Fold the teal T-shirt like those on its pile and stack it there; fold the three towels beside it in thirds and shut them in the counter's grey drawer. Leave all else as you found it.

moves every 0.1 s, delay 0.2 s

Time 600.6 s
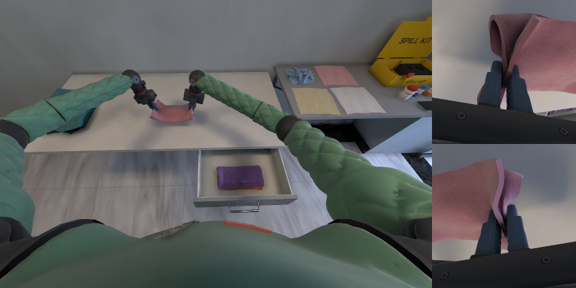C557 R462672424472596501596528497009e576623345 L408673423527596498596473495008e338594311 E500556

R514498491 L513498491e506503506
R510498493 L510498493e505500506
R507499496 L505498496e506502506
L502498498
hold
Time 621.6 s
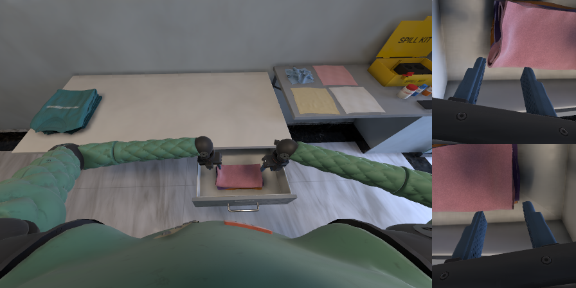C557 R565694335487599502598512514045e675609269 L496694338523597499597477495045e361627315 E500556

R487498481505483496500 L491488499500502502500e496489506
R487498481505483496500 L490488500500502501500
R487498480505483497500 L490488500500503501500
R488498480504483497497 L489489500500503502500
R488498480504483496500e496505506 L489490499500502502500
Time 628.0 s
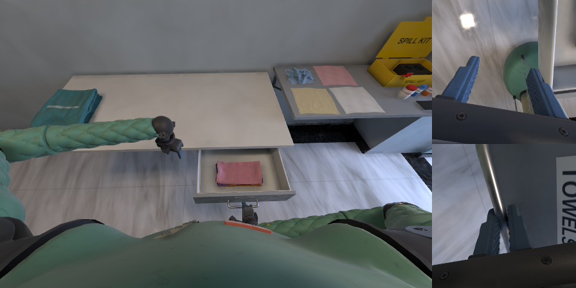C557 R536727299498571570497430571011e653641266 L446674347501600500594499466060e330595303 E500556

R499499524
R499499525
R499499526
R499499525
R499499525
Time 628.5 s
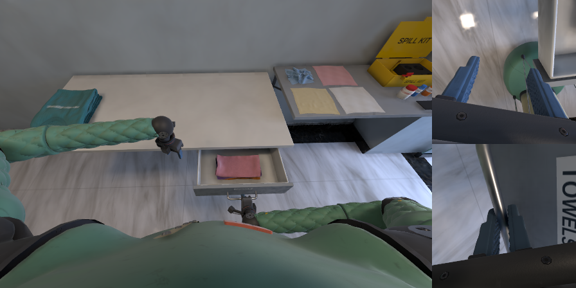C557 R536727310498571570497430571011e653640271 L446674347501600500594499466060e330595303 E500556

R499499525
R499499525
R499499525
R499499525
R499499525
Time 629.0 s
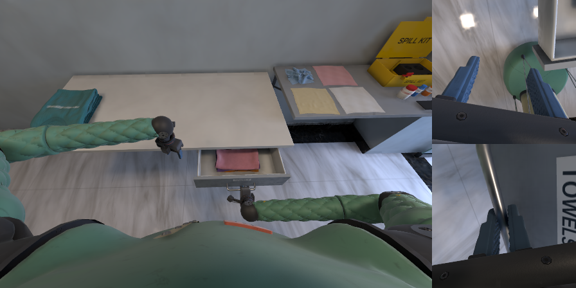C557 R535727323498571570497430571011e652639275 L446674347501600500594499466060e330595303 E500556

R499499525
R499499524
R499499524
R499499525
R499499525
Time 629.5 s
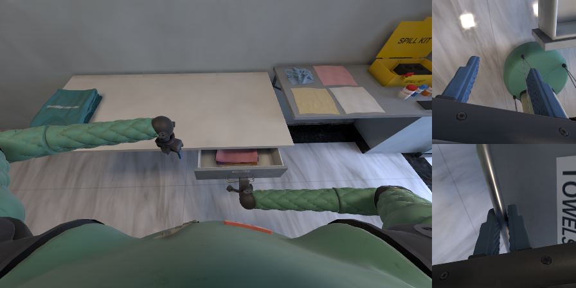C557 R535727335498571570497430571011e651639280 L446674347501600500594499466060e330595303 E500556

R499499524
R499499524
R499499525
R499499524
R499499521
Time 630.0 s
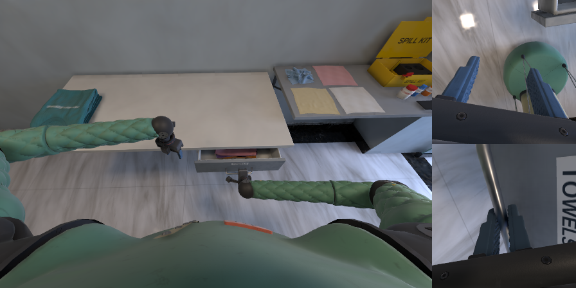C557 R534727348498571570497430571011e649638284 L446674346501600500594499466060e330595303 E500556

R499499518
R499499516
R499499514
R499499512
R499499508
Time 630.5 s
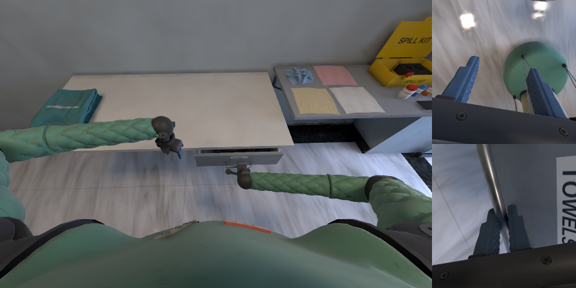C557 R534727358498571570497430571011e647637288 L446674346501600500594499466060e330595303 E500556

hold
hold
hold
R500499500
R499499502
R499499503
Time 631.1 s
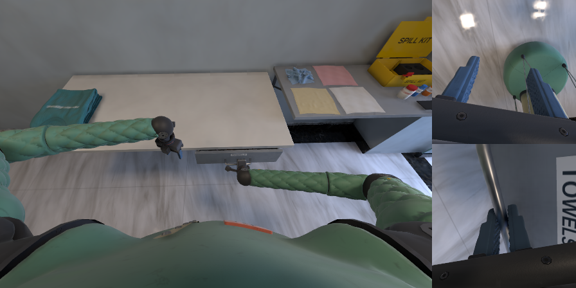C557 R534727362498571570497430571011e646637290 L446674346501600500594499466060e330595303 E500556

R499499504
R499499504
R499499504
R499499504
R499499504
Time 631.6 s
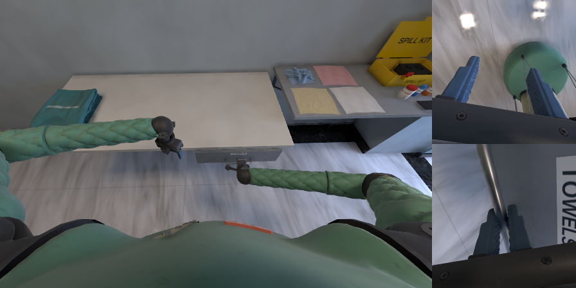C557 R534727364498571570497430571011e645637290 L446674346501600500594499466060e330595303 E500556

R499499504
R499499504
R499499504
R499499504
R499499504
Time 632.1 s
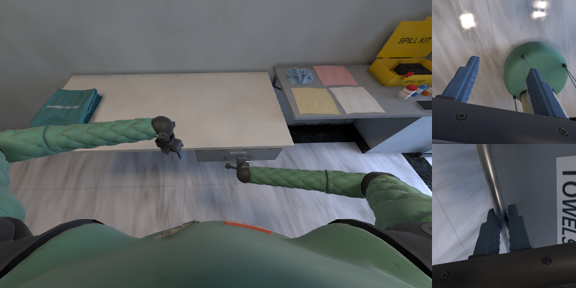C557 R534727366498571570497429571011e645637291 L446674346501600500594499466060e330595303 E500556

R499499504
R499499504
R499499504
R499499505
R499499506
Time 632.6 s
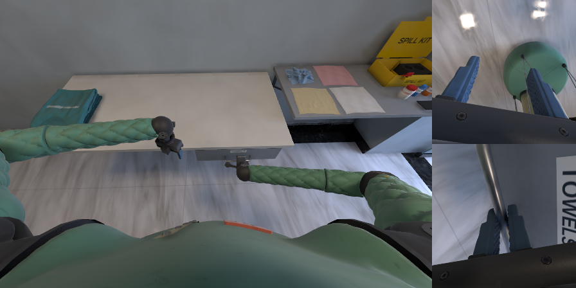C557 R534727368498571570497430571011e644637292 L446674346501600500594499466060e330595303 E500556

R500499499500500500500
hold
hold
hold
hold
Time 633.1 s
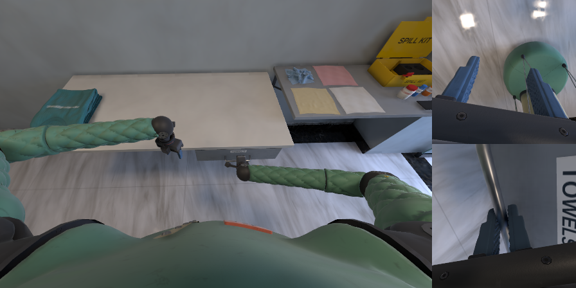C557 R534727368498571570497430571011e645637292 L446674346501600499594499466060e330595303 E500556

hold
R499499500501500501512
hold
hold
R500499499500500500500
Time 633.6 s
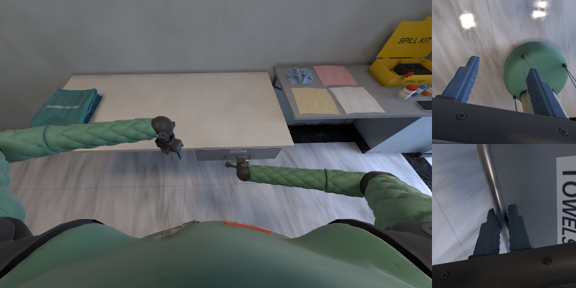C557 R534727368498571571498429571017e645637292 L446674346501600500594499466060e330595302 E500556

R501498498500500500509
hold
hold
R500496496
R501491491500500500503
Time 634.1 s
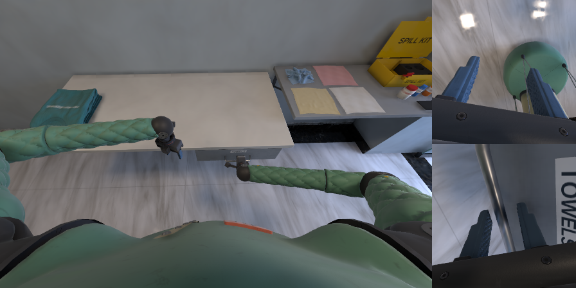C557 R534726367498571571498429571032e645637291 L446674346501600500594499466060e330595302 E500556

R501486486
R502483483500500500508
R503480478
R506477473500500500510
R511475467e518488489
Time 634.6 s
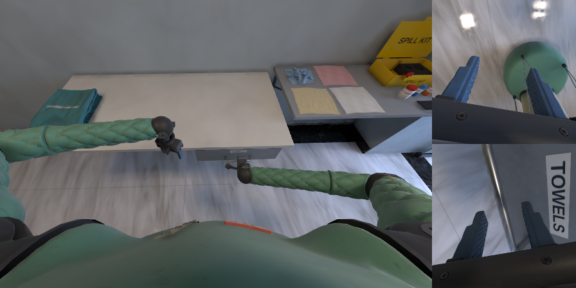C557 R534721362498571571498429571043e647636289 L446674346501600500594499466060e330595302 E500556

R518474466500500500510e522483486
R523472468e526479483
R529470470501500500508e529474480
R531472473
R532474476500500500506
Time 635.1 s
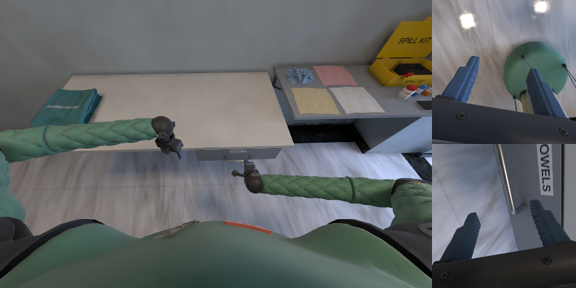C557 R542708346498571570498430571071e658629282 L446674346501600500594499466060e330595303 E500556

R528478481
R524482486
R517487490
R511491493
R504495496
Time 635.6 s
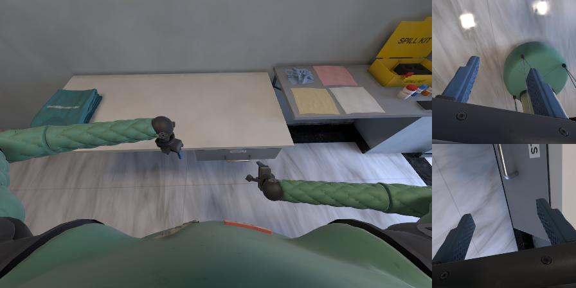C557 R556697336497571570498429571077e671615272 L446674346501600500594499466060e330595303 E500556

R502498498500500500503
hold
hold
hold
hold
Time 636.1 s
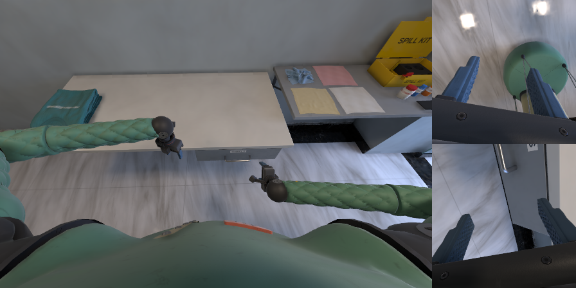C557 R558695335497571570498430571080e674612269 L446674346501600500594499466060e330595303 E500556

hold
hold
hold
hold
hold
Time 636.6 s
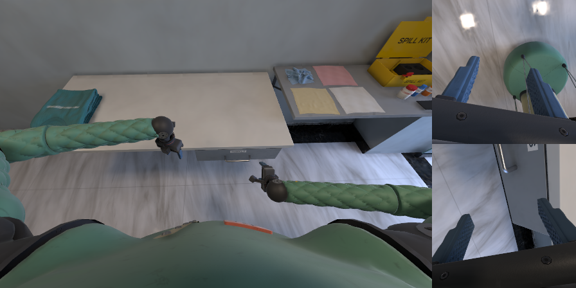C557 R558695335497571570498430571080e674612269 L446674346501600500594499466060e330595303 E500556

hold
hold
hold
hold
hold
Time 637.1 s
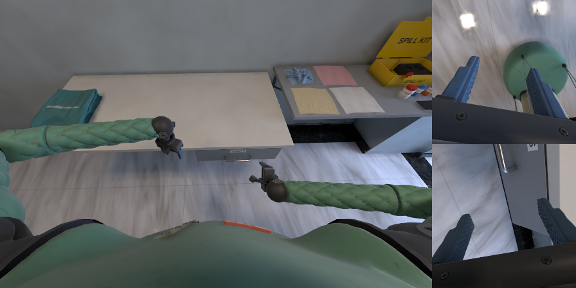C557 R558695335497571570498430571080e674612269 L446674346501600500594499466060e330595303 E500556

done
